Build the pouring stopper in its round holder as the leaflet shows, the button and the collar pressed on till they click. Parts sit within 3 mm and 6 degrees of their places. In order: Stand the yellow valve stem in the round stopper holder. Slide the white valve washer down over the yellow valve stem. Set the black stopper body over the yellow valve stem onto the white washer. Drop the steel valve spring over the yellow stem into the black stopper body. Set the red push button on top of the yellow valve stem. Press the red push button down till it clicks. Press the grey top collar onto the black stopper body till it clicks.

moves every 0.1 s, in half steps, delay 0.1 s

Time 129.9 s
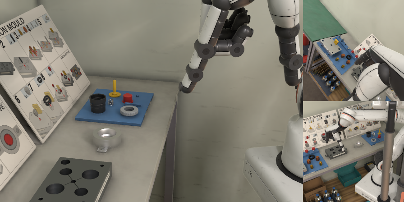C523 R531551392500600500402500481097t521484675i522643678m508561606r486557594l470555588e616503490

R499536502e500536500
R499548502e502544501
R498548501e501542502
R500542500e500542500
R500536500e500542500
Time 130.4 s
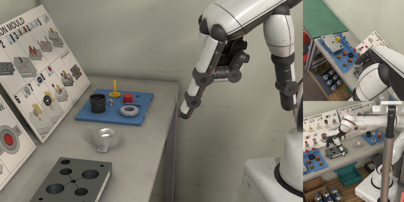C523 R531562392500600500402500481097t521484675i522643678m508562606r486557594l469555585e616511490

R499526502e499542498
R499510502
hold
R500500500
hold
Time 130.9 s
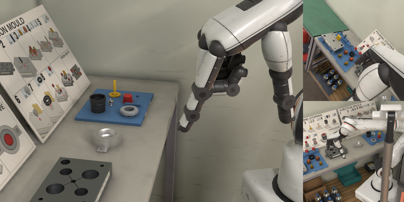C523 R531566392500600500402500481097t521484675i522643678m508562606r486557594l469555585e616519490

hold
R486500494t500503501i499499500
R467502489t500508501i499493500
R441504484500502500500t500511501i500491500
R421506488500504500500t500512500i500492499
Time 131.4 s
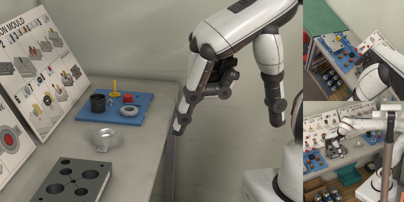C523 R524567390501600500402501482085t522492677i521635679m508562606r486557594l469555585e615516483

R406510507499504502500t500512500i500492499
R401510532499506502500t500513500i500489500
R409510559499506504500t500513500i500488500
R419512579499506504500t500512500i500488500
R435512595499508504500t500512500i500489497
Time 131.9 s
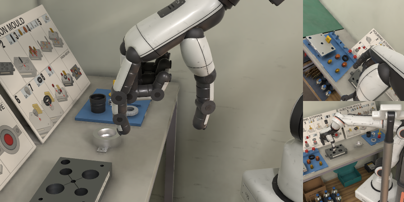C523 R500570399501600500401501486058t522511676i521619678m508562606r486557594l470555585e615511467

R445514602499508504500t500510498i500488489
R453514606502508506500t500510493i501488482
R461514606502508506500t500510485i502489482
R466514608501508504500t501508484i502491489
R471516611501508504500t500503492i501496496
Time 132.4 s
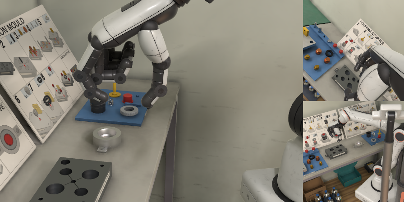C523 R488573423499600499400499492033t522527666i523601658m508562606r486557594l470555585e619511460

R473516612503510503500t501505491i500497499
R478516613503510503500t501505495i500498500
R480516613503510503500t501504495
R482518612503508503500t500502499
R485518611502508501500t500502500
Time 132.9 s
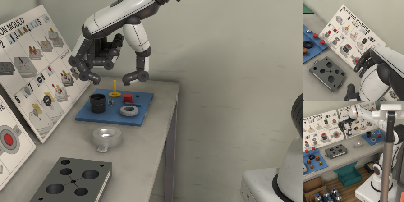C523 R480578456497600499400497500024t523534655i524597657m509562606r486557594l470555585e616510448

R486520613502510501500t500503500
R488520612503510503500
R490520612503508503500
R492520611502508501500
R492524613502510501500
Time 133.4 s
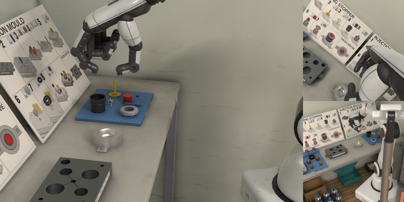C523 R476584485496600499400496508021t523537655i524597657m509562606r486557594l469555585e604507446

R494526612502510501500
R496526610502508501500
R496526610503508503500
R497526607503508503500
R499530609504508501500
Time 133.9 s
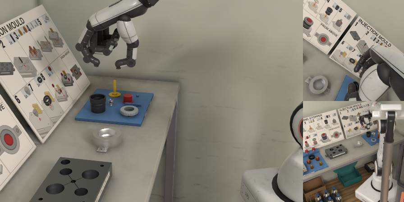C523 R473591515494600500401495515021t523537655i524597657m509562606r486557594l470555585e589506453

R501532608502506501500
R502534604502506501500
R503538606502506501500
R503542601502506501500
R505546599502506501500
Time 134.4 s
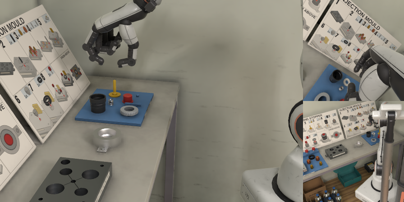C523 R473600541494600500402494520021t523537655i524597657m509562606r486557594l469555585e578509465

R506546588
R505546574502504501500
R505536551
R503524530
R502510512
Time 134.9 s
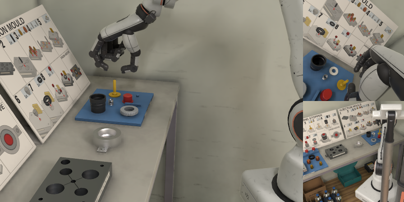C523 R474612562494600501403494523021t523537655i524597657m509562606r486557594l469555585e569515482

R502504501502500501500
R501498498
hold
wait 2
R501496498
R501496496
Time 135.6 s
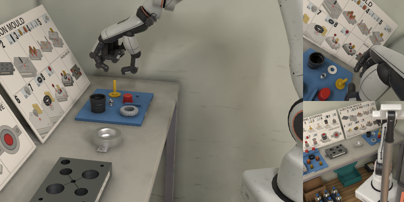C523 R474612563493600502403493523021t523537655i524597657m509562606r486557594l469555585e569515482

hold
hold
hold
R499506496t501504500i501495500
R498518494
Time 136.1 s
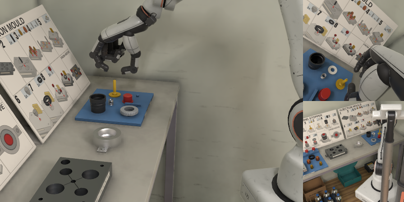C523 R474613562493600502403493523020t523537655i524596657m509562606r486557594l469555585e569515482

R498530492i501495500
R498536494t500502500i500495500
R499532496t500502500i500495500
R501524496t500502500
R501516498t500503500
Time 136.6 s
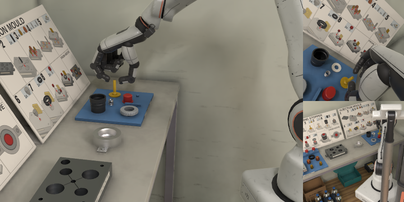C523 R473621562493600501403493523012t524542655i525589657m509562605r486557594l469555585e567516483

R501512498t500503500i500496500
R501506498t500504500i501494500
R501502498t500504500
Rt500504499i501494499
Rt500504500i500494500
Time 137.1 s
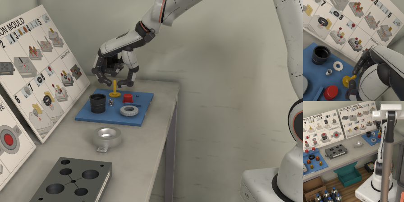C523 R473623561493600501403493523004t524547655i526583657m509562605r486557594l469555585e567517484

Rt500503500i500495500
Rt500503500i500495500
Rt500504500i501494500
Rt500500499i500499499
Rt500502499i500497498m500500499r500500499l501500499
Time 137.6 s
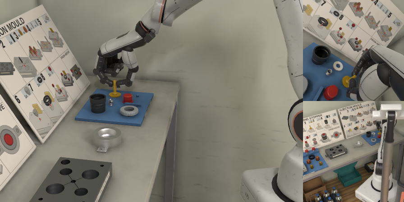C523 R473623561493600502403493523000t524551655i526577658m509562605r486557594l469555585e567517484

Rt501504497i501495496m500500496r500501496l501501496
Rt501507497i501493496m500499495r500500496
R500488500i501494497m500500495r500500496l501501496
R501474496t501507497i501494497m500500495r500500496l501501496
R500456479500498500500m500500496r500501496
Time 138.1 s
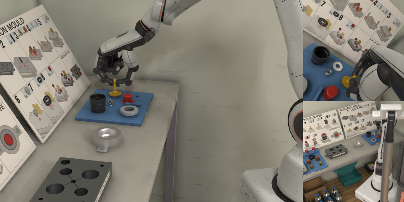C523 R473622562493600502403493523000t524551654i526576656m509562600r486557589l470556581e567517484

R500448458t501507498m500500496r500501496l500501497
R499450434500496500500m500500496r500501496l500501497
R499456415500496500500
R498466404500494500500m500500496r500501496l500501497
R499474400500494500500m500501496l500501497
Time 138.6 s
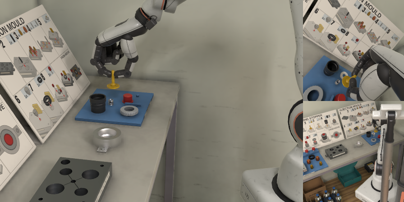C523 R473609543493600502402492519000t525552654i526577657m509562593r486558583l469558575e575510469

R499484398498494501500
R498490396498492501500m500502498r499502498l500501498
R497496399498492499500
R498502396498492499500
R499508398498494501500
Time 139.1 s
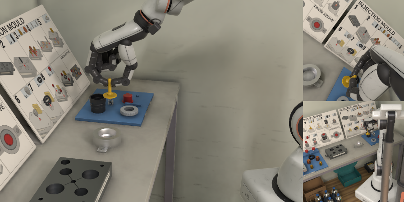C523 R473607518492600502401492514000t525552654i526577657m509564590r486560580l469560572e584507458

R498514402498494501500
R498520409
R499524421498496501500
R500524444
R500520465
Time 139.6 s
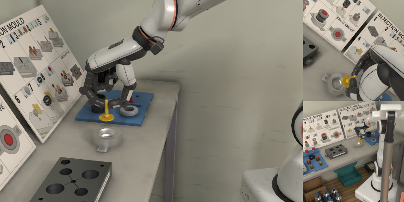C523 R473613493492600502401492510000t525552654i526577657m509564590r486560580l469560572e593506451

R499512484
hold
hold
hold
hold
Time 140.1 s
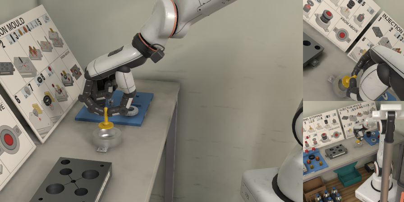C523 R473615491492600501401492510000t525552654i526577657m509564590r486560580l469560572e593506451

hold
R501500502
hold
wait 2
R502504499
R502510499
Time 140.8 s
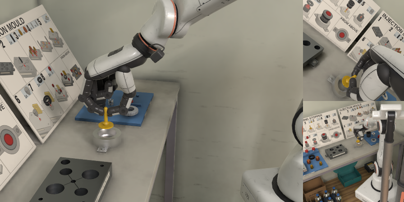C523 R473615492492600501401492510000t525552654i526577657m509564590r486560580l469560572e592506451

R502512501502500499500
R502512501
R502514499
R502514499
R502512499
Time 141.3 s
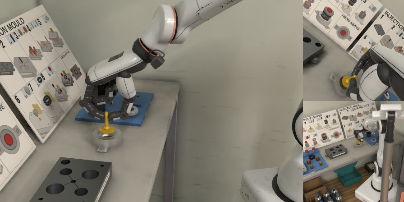C523 R473619492492600501401492510000t525552654i526577657m509564590r486560580l469560572e591506452

R502512501
R502516501
R500520500
R500516500
R500510500t501505498i501495498m500500499r500501500
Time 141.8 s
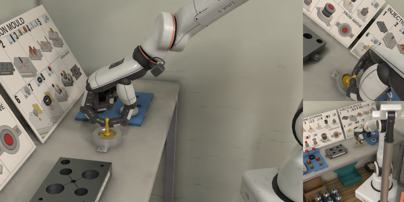C523 R473623492492600501401492510000t525552654i526577657m509564590r486560580l469560572e588507453

R502504499t500502499i500498499m500500499
R501504498t500499500i500501500m500500501r500499500
Rm500500501r500499500
R500500500t500498500i500502500
Rt500497500i500502500
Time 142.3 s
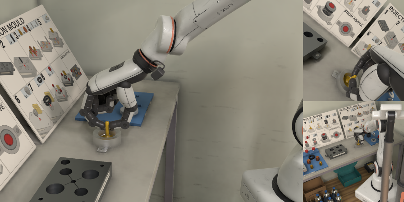C523 R473624492492600502401492510000t524550655i526579657m509564590r486559580l469560572e588507453

Rt500494500i499507499m500499502r500500502l500499502
Rt500494500i499509499m500499507r500497504
Rt500497500i499507500m500499508r500498508l501497507
Rt500501500m500500509l502496506
R502496499t501500500i500502500m500500508r500500505l501498507
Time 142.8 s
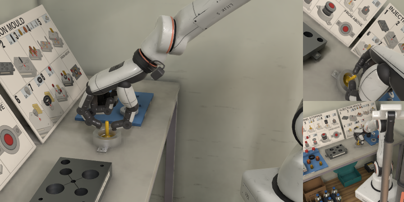C523 R473624492492600502401492510009t524545655i525588657m509563598r486557587l469556578e588507453

R502486499t500494500i499507500m500498506r500500503l501499506
R500474500t499488501i498512500m500499504r500500503l500501504
R500454506500496500500t499490500r500500503l501500503
R499436517500494500500t499494500r500500503
R494426542501488498500r500500503
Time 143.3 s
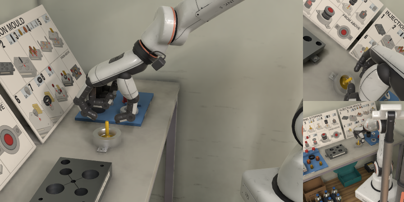C523 R473615493492600502401492507025t524534655i523600657m509562605r486557592l470556584e592506451

R489430566501480496500m500500501
R485450588499474496500
R482468599499472496500
R481490604501470496500
R482504606501468496500
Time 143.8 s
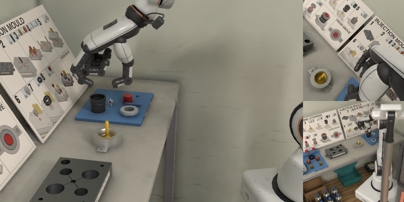C523 R469603516495600501401495484026t523533655i523600657m509562606r486557594l470556585e578508463

R483522603501468496500
R483536597501470496500
R485550588501472496500
R485562582501474498500
R489568568501480498500
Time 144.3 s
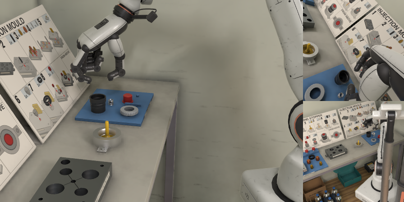C523 R464612539499600500409499458026t523533655i523600657m509562606r486557594l470556585e562518483

R492568548499486498500
R496552528502492499500
R498536515502496501500
R500514506
hold
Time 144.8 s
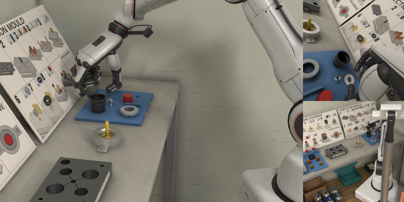C523 R462626550500600500414500449026t523533655i523600657m509562606r486557594l470556585e552531497

R501498498
hold
hold
hold
R501496498
hold
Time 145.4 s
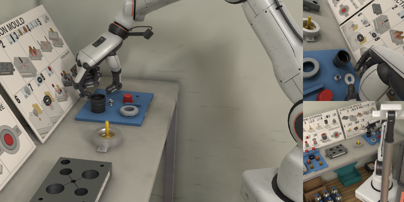C523 R462626550500600500414500449026t523533655i523600657m509562606r486557594l470556585e552531497

hold
R501498498
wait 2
R501500498
R502504499
R502506499
R502508499
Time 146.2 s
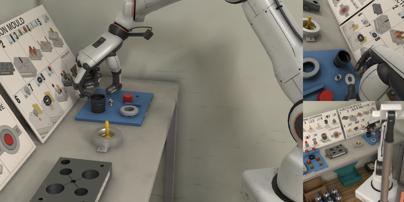C523 R462627550500600500414500449026t523533655i523600657m509562606r486557594l470556585e552531497

R501508498
R501508498
R501506498
R502506499
R502504499
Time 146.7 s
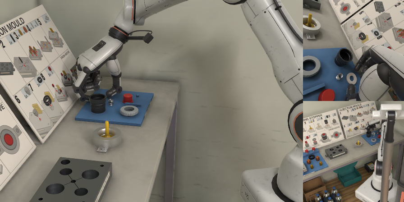C523 R462630550500600500414500449026t523533655i523600657m509562606r486557594l470556585e551531497

R501504498
R501504498
R501506498
R502498499
hold
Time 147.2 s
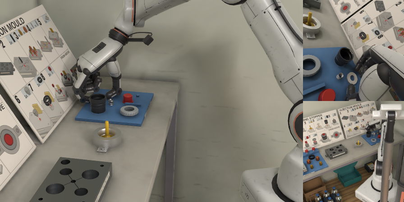C523 R462630550500600500414500449026t523533655i523600656m509562606r486557594l470556585e551531498

hold
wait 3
Rt500503500i500498500
R501500498t501507500i501495500
Rt501506500
Ri501495500
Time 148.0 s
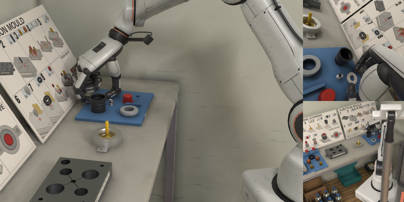C523 R462630550500600500414500449019t524539655i524596656m509562606r486557594l470556585e551531498

Ri500495500
Rt500501500i500495500
Rt500502500i500495500
Rt500503500i500495500
Rt500498500i500499500
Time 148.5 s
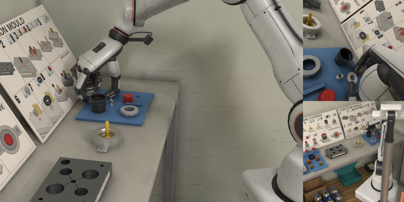C523 R462630550500600500414500449014t524541655i524591657m509562606r486557594l470556585e551531498

Rt500501499i500498499m500500499r500500499l500500499
Rt501503498i501496498m500500496r500500496l500500497
Rt500503499i500497499m500499495l501500496
Rt501505499i501496499m500500495r500500496
R501488498i501495499m500500495r500500496l501501496
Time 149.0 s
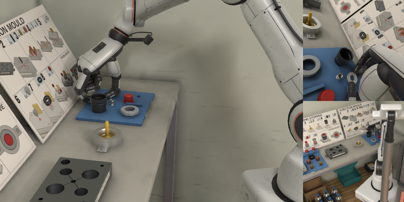C523 R462631550500600500414500449014t524540655i525590656m509561601r486557590l470556582e551531498

R503474497t501506498m500500495r500500496
R514454492t501507498i501493498m500500496r500501496l500501497
R528442483500502500500m500500496r500501496l500501497
R538432468500504500500i501493497m500500496r500501496l500501497
R541430450500504500500
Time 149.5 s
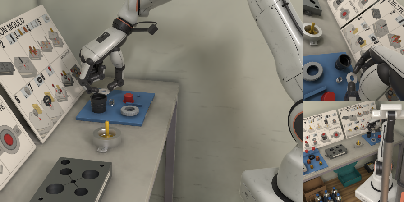C523 R466621547499600500413500450014t524540655i525590657m509561594r486558584l470557577e555527494

R540438432499506498500m500501497r499501497l500501497
R536450418499506498500
R529464410499506498500
R523474403498506499500m500502498r500502499l500501499
R518486401498506499500
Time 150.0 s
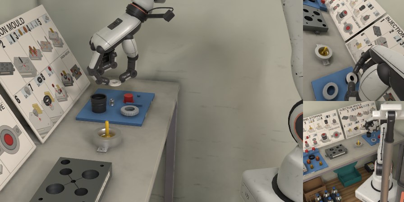C523 R476607527499600501410500455015t524540655i525590657m509562591r486558581l469558573e569513476

R511496398500504500500
R501508399500504500500r499502499
R493520402498504501500
R487530414498504501500
R481534430498504501500
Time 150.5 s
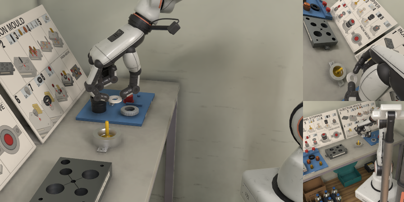C523 R477611498500600501408500460016t524540655i525590657m509564589r485561580l469559573e581507459

R482530453
R483524472
R490512488
hold
hold
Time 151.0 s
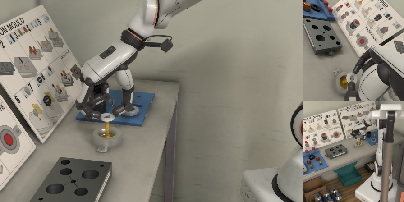C523 R473616491500600501408500461016t524540655i525590657m509564589r485561580l469559573e580508459

hold
hold
R500500500
hold
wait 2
R501504502498500499500
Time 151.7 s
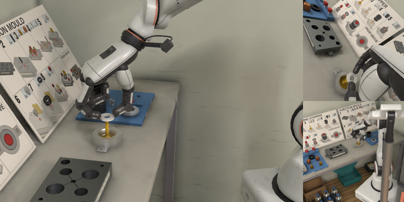C523 R473616491499600500408500461016t524540655i525590657m509564589r485561580l469559573e580508459

R501512502495500497500
R501516502495500497500
R500514500
R500518500498500499500
R502522499
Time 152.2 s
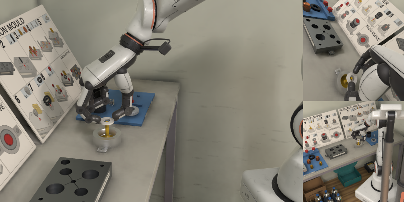C523 R473620491501600497408500461016t524540655i525590657m509564589r485561580l469559573e576508461

R502524501
R502524499
R500520500
R500512500t500506498i501495498
R500506500t500502499i500498499
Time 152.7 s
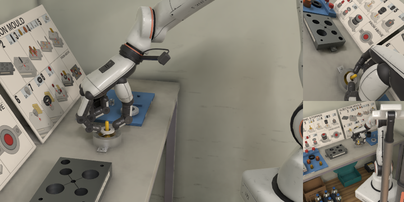C523 R473626492502600496408500461016t524540655i525590657m509564589r485561580l469559573e574509463

Rt500499500i500501500
R502502499t500498500
R502500499t500497500i500503500
Rt499494500i499507500m500499505r500499502l500499502
Ri499508500m500498510r500500505l501497507
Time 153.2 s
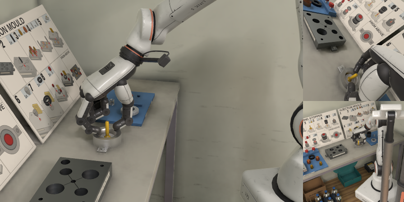C523 R473627492502600497408500461020t524537655i525593657m509564590r485561580l469559573e574509463

Rm500497511r500498505l501498505
Rt500499500m499499510r500497509l501498507
Rm499500506l501499506
Rm500501504r500501505
R502496499t500499499i500501499r500500503
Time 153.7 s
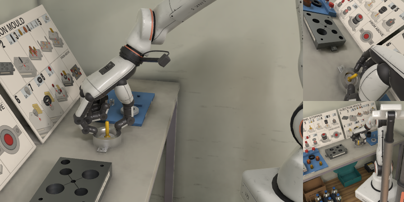C523 R473626492502600497408500461026t524534655i524599657m509562604r486558591l469556583e574509463

R502488499t498494507i498507507r500500503l501500501
R500474500t495495508m500500501r500499502
R499454504501502502500t496497505
R498440513501506502500t498499502l500500501
R493446533500518500500i500500501
